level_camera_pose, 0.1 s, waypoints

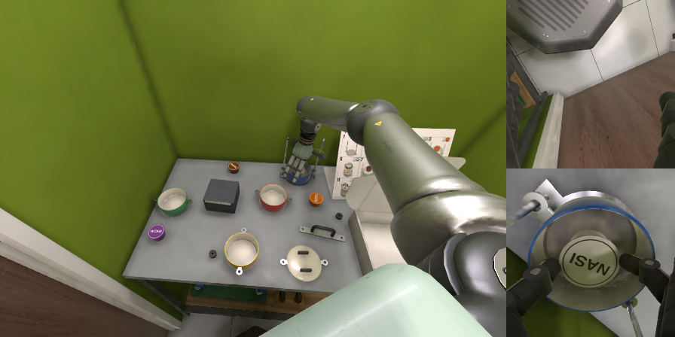R 206 659 640, -3 100 -3, -62 -4 -78, 53, tips 0 -37 145, 23 86 142, 0 34 147, -23 84 143. L -225 782 -62, 9 98 -20, -52 -12 -85, 126, tips 0 76 145, 23 -74 147, 0 -74 147, -23 -74 147. Base. Head -24 46. Camera 1537, 0 72 70, 100 0 0
R551665410497600497438496422053t500500500i500500500m500500500r500500500 L444695234509598480448488415126t500500500i500500500m500500500r500500500 B500500500 E500500

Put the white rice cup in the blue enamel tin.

R551666410497600497439496421055t500499500i500501500m500501500 L444695234509598481447488416126 E505500
